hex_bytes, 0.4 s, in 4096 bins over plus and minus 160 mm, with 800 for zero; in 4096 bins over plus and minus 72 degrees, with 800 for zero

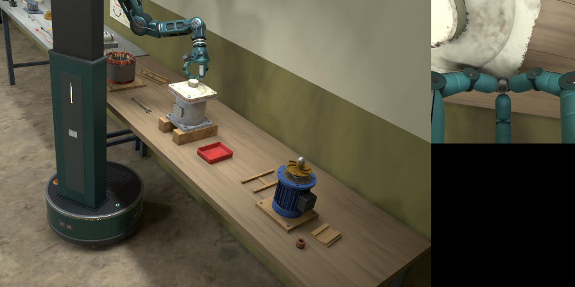R 12 757 1837, -1 100 0, -34 0 94, 16, tips 0 -16 136, 14 8 136, -15 8 136. Base. Camera 986, 7 51 86, 99 -13 0

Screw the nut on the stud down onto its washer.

7FE7FD7F580B7FD3B6E1D8007F180D800800800800800800800800800
